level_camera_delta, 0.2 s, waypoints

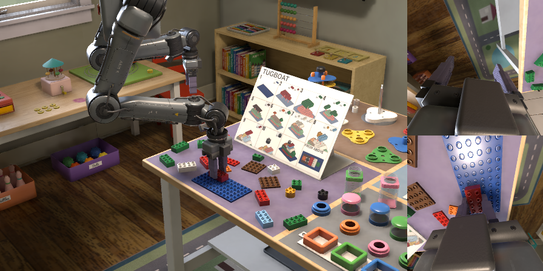R 16 917 1608, 0 100 0, -74 0 -67, 31. L -80 812 2152, 0 100 0, 17 0 -99, 94. Base. Camera 952, -2 44 90, 100 3 0

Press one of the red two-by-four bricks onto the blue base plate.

R499502502500500500470 L500500500 B500500500
